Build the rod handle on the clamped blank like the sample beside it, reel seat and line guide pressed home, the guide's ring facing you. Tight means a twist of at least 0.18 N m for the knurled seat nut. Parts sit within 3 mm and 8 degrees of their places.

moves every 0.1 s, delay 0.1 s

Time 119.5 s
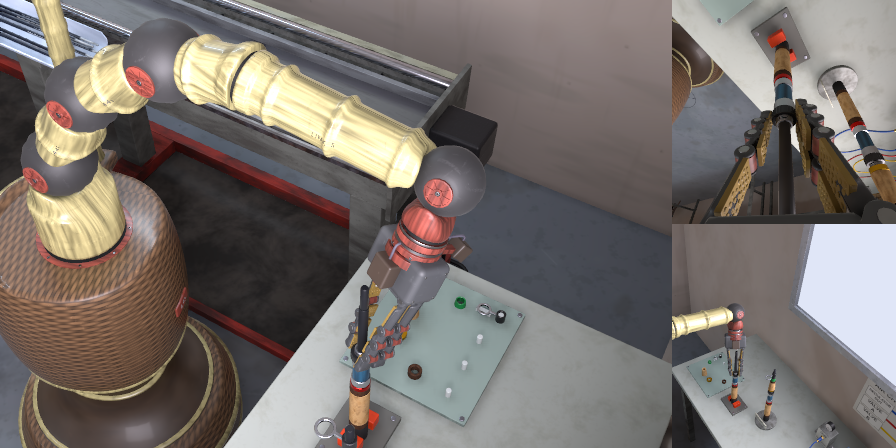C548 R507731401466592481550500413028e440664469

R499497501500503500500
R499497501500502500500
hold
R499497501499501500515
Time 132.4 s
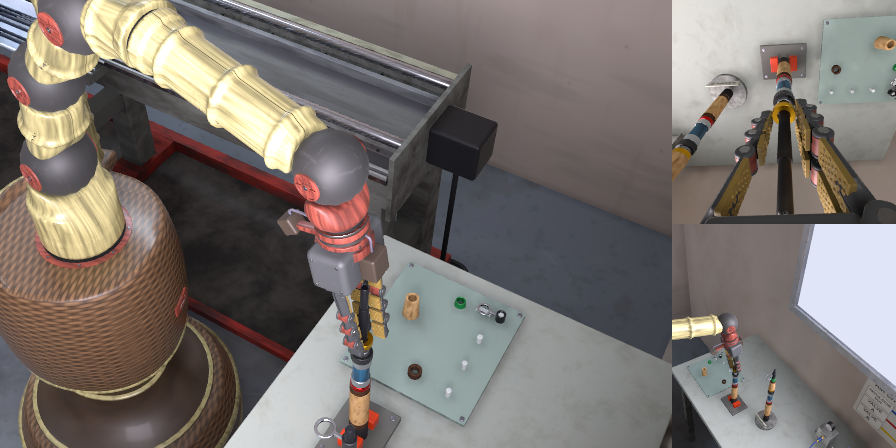C548 R506723400515598491553500585027e415648474

R499502502
R499501501
hold
hold
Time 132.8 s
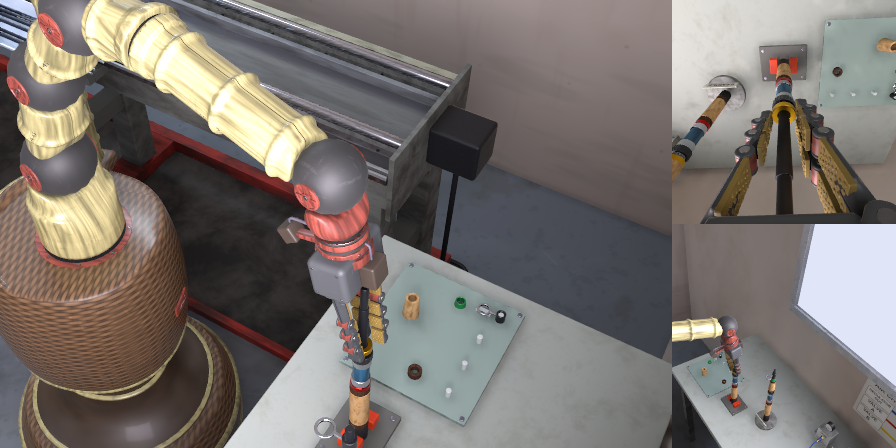C548 R506726401515598491552500585028e416649474

hold
hold
hold
hold
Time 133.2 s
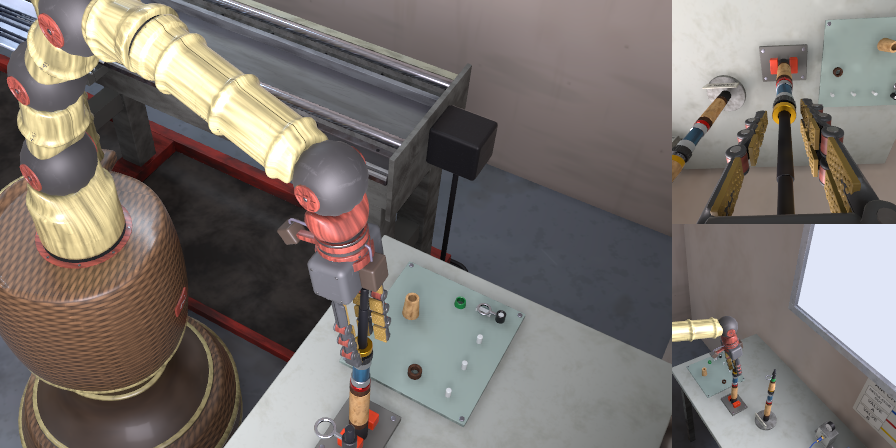C548 R506726400515598491552500585040e416649474

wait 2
R499498502
hold
R499498502
R499498502
hold
R499498501500500500503
R496499503
R492499505
R484500511
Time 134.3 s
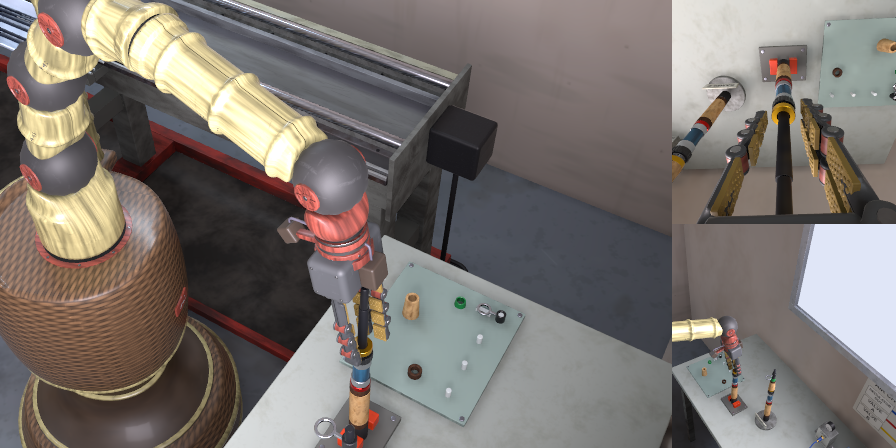C548 R506726401515599491552500585040e415648474

R477502517
R483510527
R498520536
R514530541
